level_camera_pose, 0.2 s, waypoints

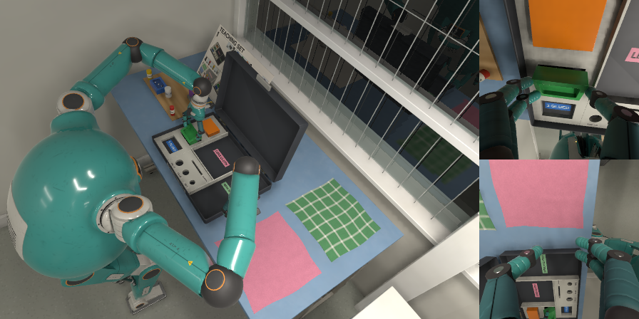R 71 953 512, 0 100 1, -83 1 -55, 50, tips 0 -34 145, 12 33 147, -12 33 147. L -124 1070 957, -19 98 -4, 56 8 -83, 74, tips 0 49 145, 12 -47 147, -12 -37 147. Base. Camera 1129, 6 80 60, 100 -7 0
R518738378500600501417501445050t500500500i500500500m500500500 L469767489481598496556508417074t500500500i500500500m500500500 B500500500

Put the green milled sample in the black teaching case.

Rt500499500 L469768489478597495556508417059t500493500i500510500m500499500
